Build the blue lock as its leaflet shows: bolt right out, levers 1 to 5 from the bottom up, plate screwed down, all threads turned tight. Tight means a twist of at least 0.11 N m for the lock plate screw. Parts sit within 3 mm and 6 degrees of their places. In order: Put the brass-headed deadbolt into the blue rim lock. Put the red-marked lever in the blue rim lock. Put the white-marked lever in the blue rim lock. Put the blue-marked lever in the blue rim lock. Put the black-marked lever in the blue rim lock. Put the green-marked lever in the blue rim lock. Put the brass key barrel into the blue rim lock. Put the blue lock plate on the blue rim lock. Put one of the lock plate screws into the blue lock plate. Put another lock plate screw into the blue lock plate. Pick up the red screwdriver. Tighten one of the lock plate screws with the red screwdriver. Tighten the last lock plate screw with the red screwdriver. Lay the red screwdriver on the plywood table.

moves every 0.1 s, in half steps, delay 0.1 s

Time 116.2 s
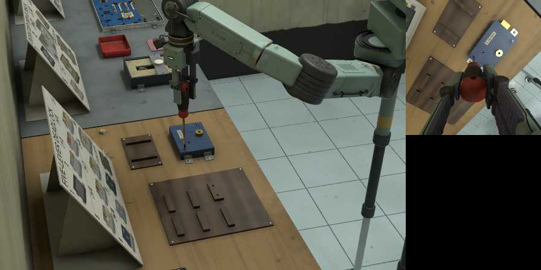C533 R486723628500600500568500573031e562693591

R500502500502616500500e504496500
R500502500502614500500
R500502502500616500500
R500502502500614500500e500498500
R500502502500614500500
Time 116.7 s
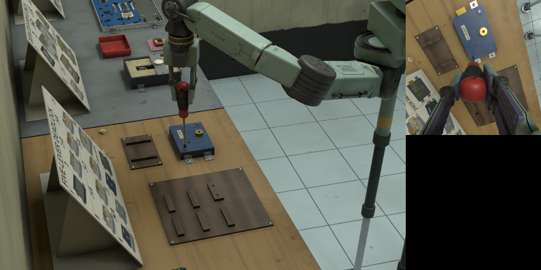C533 R486723628500600499597500477031e561694591

R500502500502614500500e502506496
R500502500502614500500e502494500
R500500500502606500500
R500498502500564500500
R500496502500510500500e502492502
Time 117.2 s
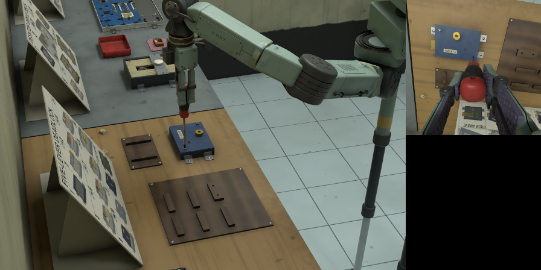C533 R486723628500600500534500406031e562693590

R500496500500452500500
R500496500500408502500
R500498498500390500500
R498498500500384500500
R500500500500386500500e506488502
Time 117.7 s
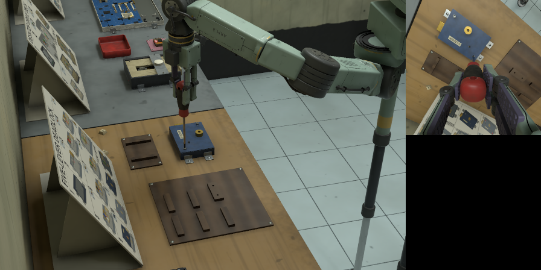C533 R486723628500600500583500444031e563689591

R500500498500386502500
R500500498500384500500
R498498498500386500500
R498498500498384500500
R500500498500386500500e504494502
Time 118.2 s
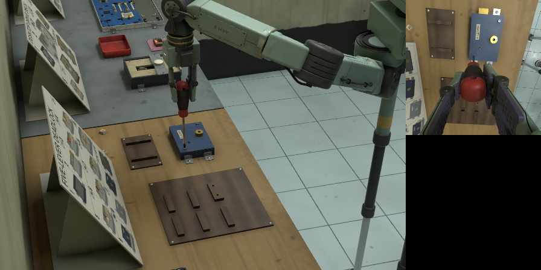C533 R485723628500600500590500545031e565684593

R502500500500388500500
R500500498500386500500e500506496
R502498500498386500500e500502498
R500500500500386500500e498510496
R502500500500384500500e500502498
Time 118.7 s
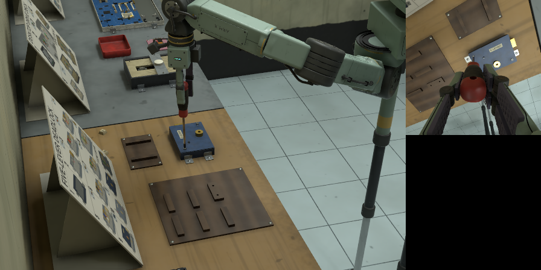C533 R486723628500600500507500600031e566683593

R502500500500386500500e500502498
R502498500498384500500e502498500
R500500500500386500500e502496502
R500500500500384500500e504490502
R502500500500386500500e500502498
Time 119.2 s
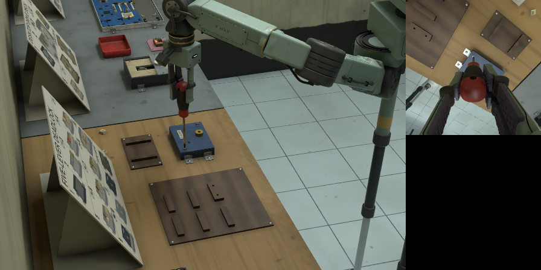C533 R486723628500600500417500556031e566683593

R502498500500388500500e500500500
R500500500500390500500e496510498
R500502500500414500500
R500508502500444500500e498504498
R500504500500472500500
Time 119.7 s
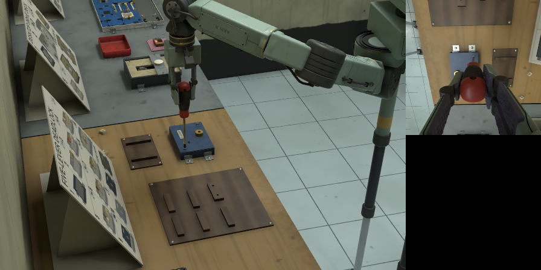C533 R486723628500600500405500470031e566684592

hold
R500502500
hold
R500502500500508500500
R500502500500546500500
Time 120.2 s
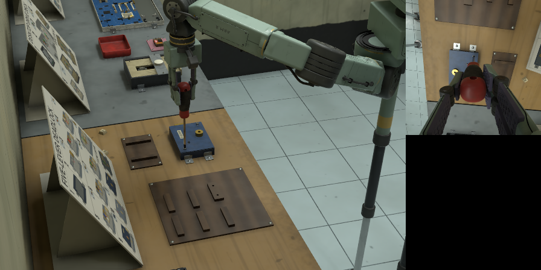C533 R486723628500600500407500463031e566684592

R498502500500588500500
R498502500500612500500
R498502498502616500500
R498502498502616500500
R498502500500614500500
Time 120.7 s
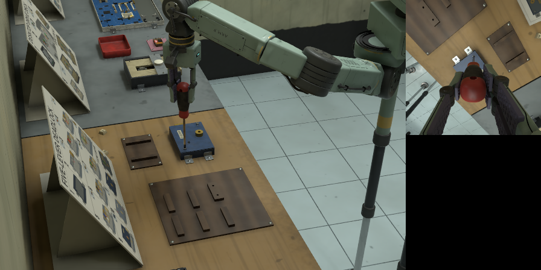C533 R486723628500600500410500544031e564688591

R500502500500618500500
R500502500500616500500
R498502500502614500500e498506498
R498502500500614500500
R498502500500616500500e498506500
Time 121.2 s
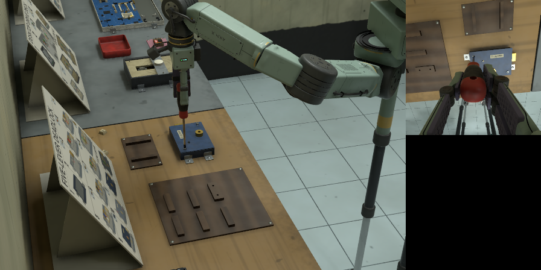C533 R486723628500600500494500600031e562693590

R498502500500614500500e504498500
R498502500500616500500
R500502502500614500500e500504498
R500502502500616500500e504494500
R500502502500616500500
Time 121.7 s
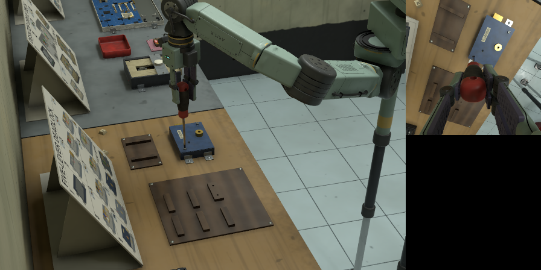C533 R486723628500600500583500556031e561694591

R500502502500616500500
R498502500502616500500e502498500
R500502500502614500500
R500502502502616500500
R500502502500616500500e502494500
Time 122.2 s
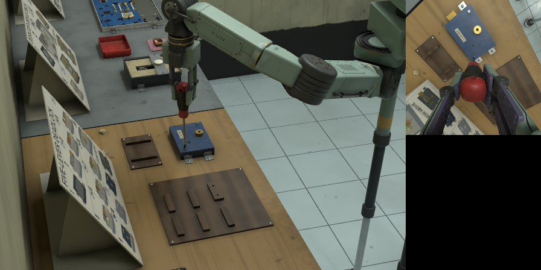C533 R486723628500600500590500456031e561693591

R500500502500608500500
R502498500502562502500
R500496500500510500500
R498496500500452500500
R498496500500408500500e510474506
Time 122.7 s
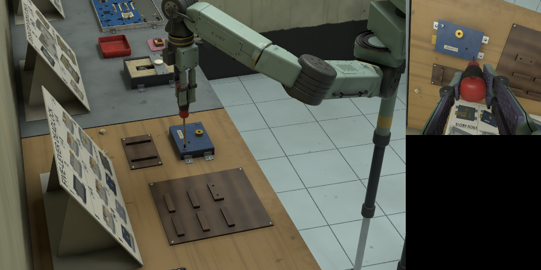C533 R486723628500600500555500416031e561693591

R498498500500388502500
R500498498500386502500
R500500498500384502500e504486502
R500500498500386500500
R500500500500388500500
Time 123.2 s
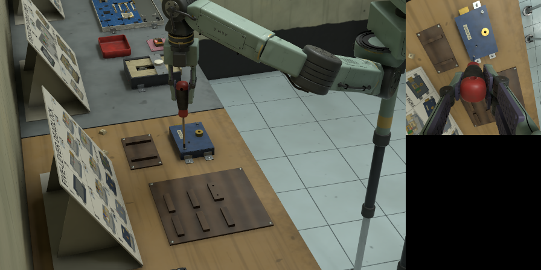C533 R486723628500600500600500502031e564688592

R500500500500386500500
R500498500500388500500
R500500498500384500500e502494502
R500500498500384500500
R500500498500386500500e498506498
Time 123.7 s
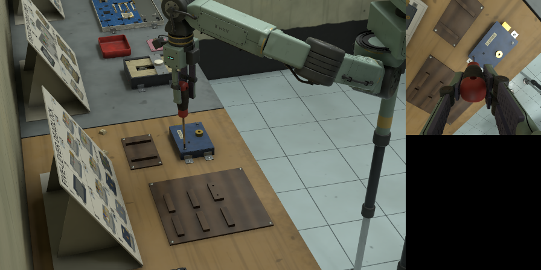C533 R486723628500600500549500587031e566683593

R502498500498386500500
R502500500498386500500e500504498
R502498500500388500500e500504496
R500500500500384500500e498508496
R500500500500386500500e500502498
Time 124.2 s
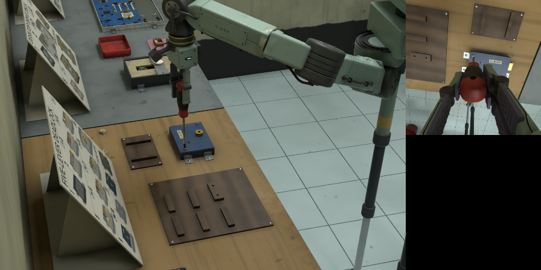C533 R486723628500600500449500586031e566683593

R500500500500384500500e502496502
R502498500500384500500e504490504
R502500500498384500500e500502498
R502500502498386500500
R500500502500390500500e504488504
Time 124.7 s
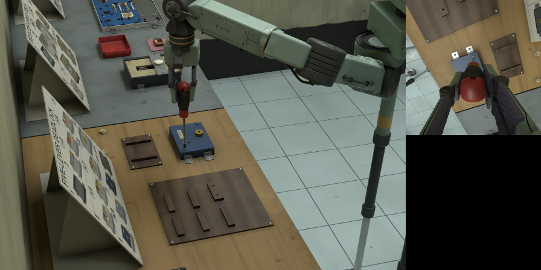C533 R486723628500600500400500499031e566683593

R500502500500416500500
R500506500500442500500
R500504500500474500500
R500502500500492500500
hold
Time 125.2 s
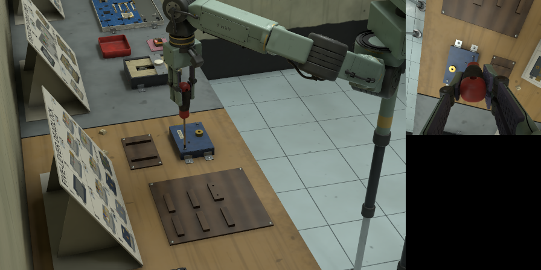C533 R486723628500600500416500446031e567680593

hold
R500502500500546500500
R500502498500594500500
R498502498502614500500
R498502498502616500500
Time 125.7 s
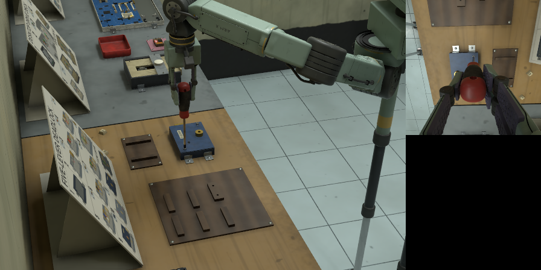C533 R486723628500600500401500486031e567682593

R498502500500614500500
R500502500500614500500
R498502500500616500500
R498502500500616500500
R498502500500616500500
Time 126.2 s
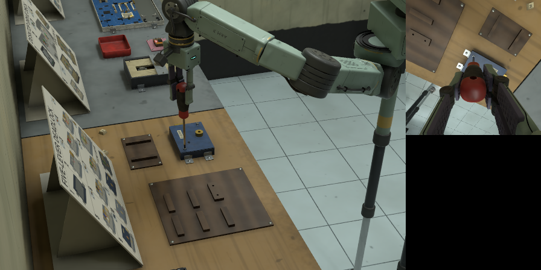C533 R486723628500600500439500579031e563689591

R500502500502612500500
R500502500502614500500e498510498
R498502500500614500500
R498502500500616500500
R498502500500614500500e502494500
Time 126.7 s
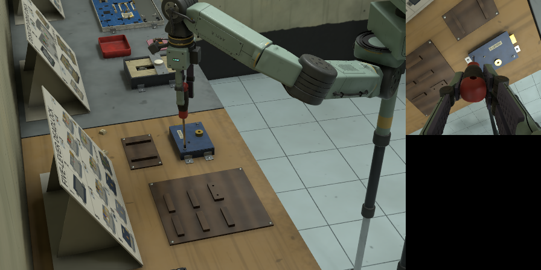C533 R486723628500600500537500593031e562693591

R500502502500614500500
R500502502500614500500
R500502502500616500500e504494500
R500502500502614500500
R500502500502614500500
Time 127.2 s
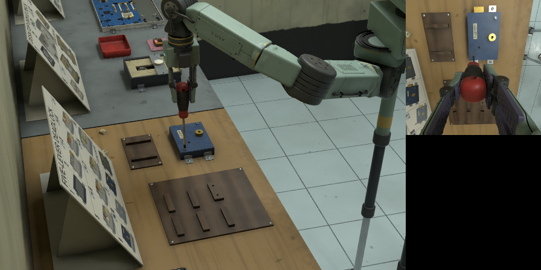C533 R486723628500600500599500514031e561693591

R500502502500614500500e502496502
R500502502500614500500e504490502
R500500500500606500500
R500498500500566500500
R500496500500510500500
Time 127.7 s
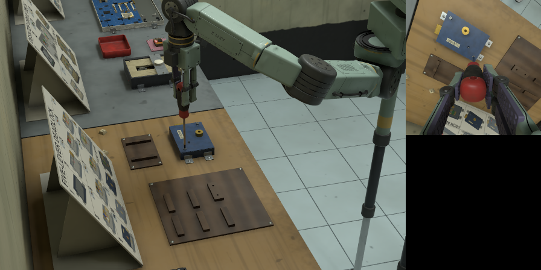C533 R486723628500600500567499425031e561693591

R500496500500458502500
R498496500500420500500
R498498500500402500500
R500500500500400500500
R500500498500402502500
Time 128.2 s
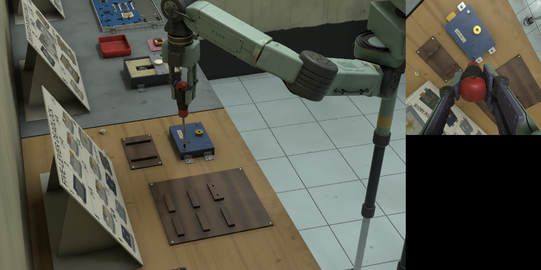C533 R486723628500600500596500471031e562691591

R500498498500400500500
R500498498500400500500e506488502
R500500500498402500500
R500504500500424500500
R500506500500448500500
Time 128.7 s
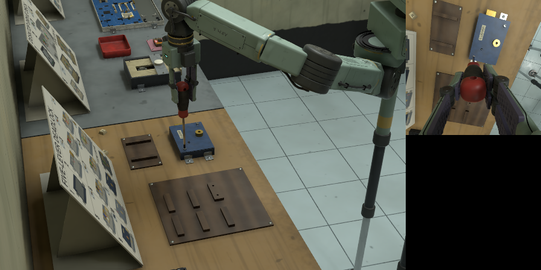C533 R486723628500600500583500556031e564687592

R500504500500474502500
hold
hold
hold
R498504500500540500500
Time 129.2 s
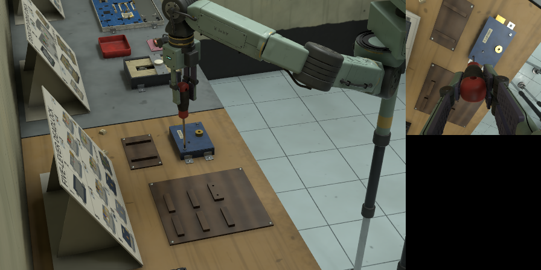C533 R486723628500600500572500569031e565686592

R498504500500580500500
R498504500500596500500
R500504500502596500500
R500506500502600500500
R500506500500598500500
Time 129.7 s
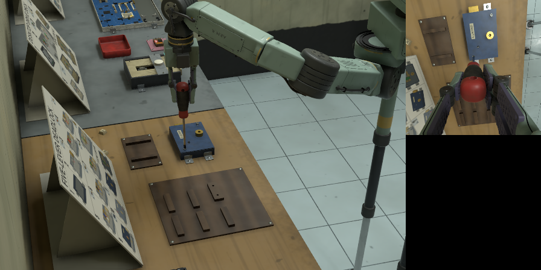C533 R486723628500600500600500505031e563690591

R500506500500598500500
R500506500500598500500
R500504500502600500500e504500498
R500504500502600500500
R500506500500592500500e502504496
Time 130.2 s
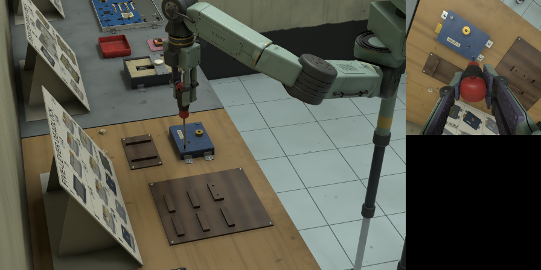C533 R486723628500600500567500426031e562693591

R500506500500590500500
R500506500500580500500
R500506500502572500500e506494498
R500506500502564500500
R500506500500552500500
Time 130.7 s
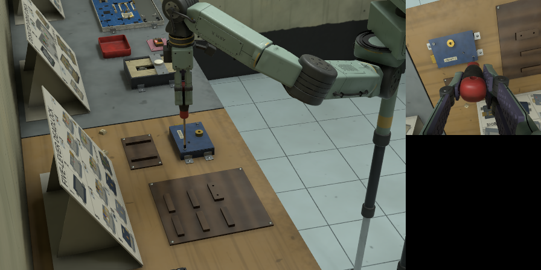C533 R486723628500600500502500400031e562693590

R500506500500544500500
R500506500502534500500
R500506500502522500500
hold
hold
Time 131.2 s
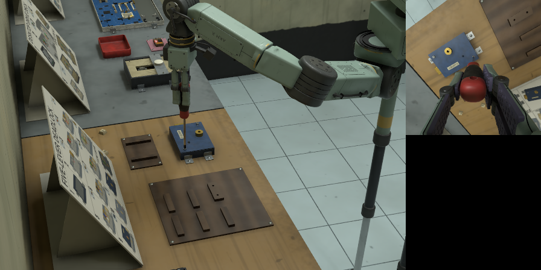C533 R486723628500600500474500403031e562694590

R500502500500494500500
R500498500500486500500
R498492500
R500482502502494500500
R504474514500486500500
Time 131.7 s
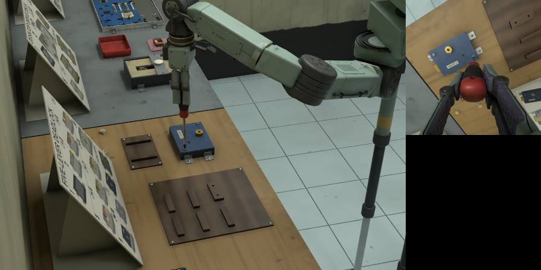C533 R486723628500600500481500402031e562693590

R508472528500474500500
R514480552500466500500
R519490574500462500500
R521496584500462500500e492474524
R523500584500462500500
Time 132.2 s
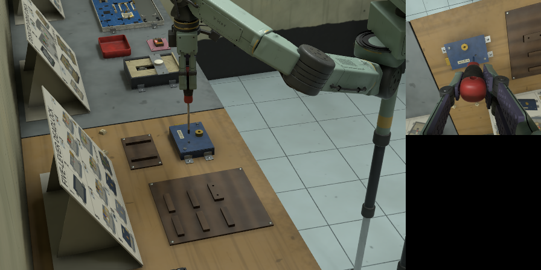C533 R489718641500600500507500400031e560689594

R523504580500462500500
R519508574502462500500
R512514552502468500500
R508518530500468500500
R504512512500444500500
